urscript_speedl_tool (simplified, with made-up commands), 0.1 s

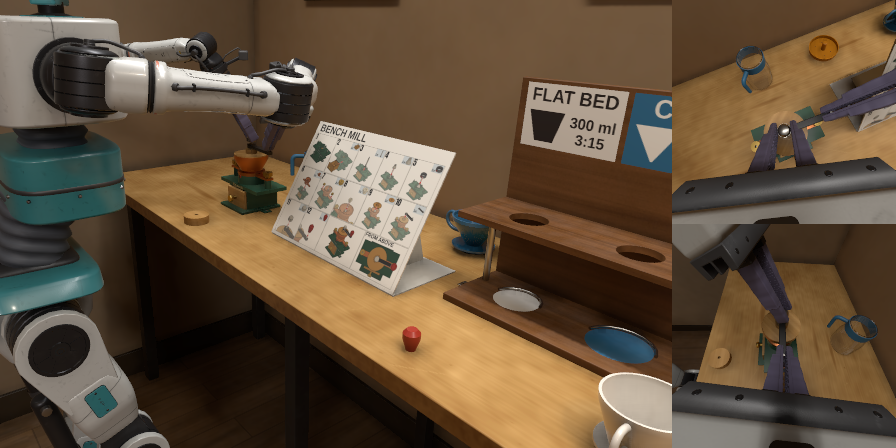R -168 300 1409, -35 74 58, 86 2 50, 4. L -224 292 1480, 43 88 19, 42 0 -91, 23. Base. Camera 492, 1 34 94, 100 -3 0

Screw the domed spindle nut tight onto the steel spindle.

right: speedl(in_tool([0.000, 0.000, 0.000, 0.00, 0.00, 0.00]), a=5)
right: rq_move(255)
left: speedl(in_tool([-0.009, -0.001, 0.019, 0.00, 0.00, 0.00]), a=5)
left: rq_move(255)
set_base([0.000, 0.000, 0.00])
